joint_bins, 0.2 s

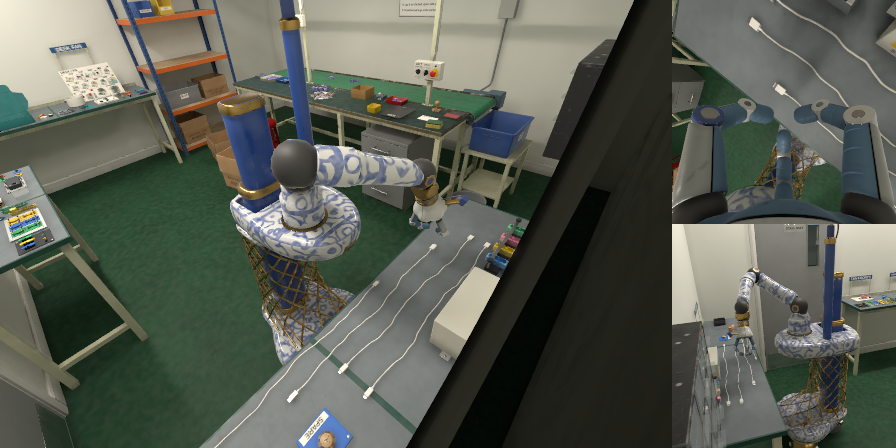R joints 44 57 83 124 121 -43 -23, 428 211 143, 6 41 -91, 5 -91 -41, 26, tips 0 -21 133, 18 11 133, -18 11 133. Torso joints 524. Base. Camera 724 -497 759, -56 54 -63, 73 68 -7

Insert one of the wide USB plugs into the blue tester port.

123 133 131 123 133 110 127 47 128 128 128 128 128 128 128 128 128 127 128 128 128
